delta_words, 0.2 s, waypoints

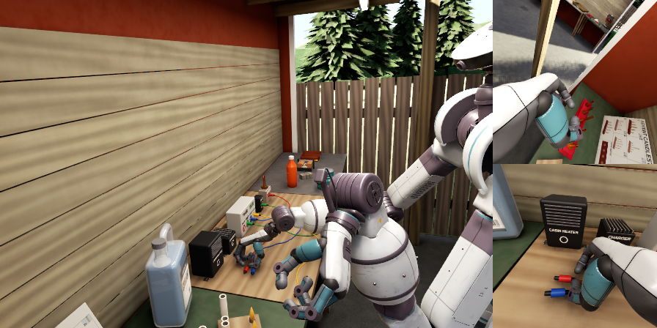R -52 792 1192, -22 89 -39, -87 0 50, 5, tips 24 40 133, 27 76 135, 8 54 93. L 35 402 505, -84 54 -3, -26 -34 90, 10, tips 24 -37 133, 26 -80 135, 9 -54 92. Base. Camera 1599, -2 28 96, 100 7 0

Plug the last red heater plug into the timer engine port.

R right 0 tipaway 0 open 1t500500500i500499500m500500501 L right 0 open 1t500500500i500500500m500500499 B500500500
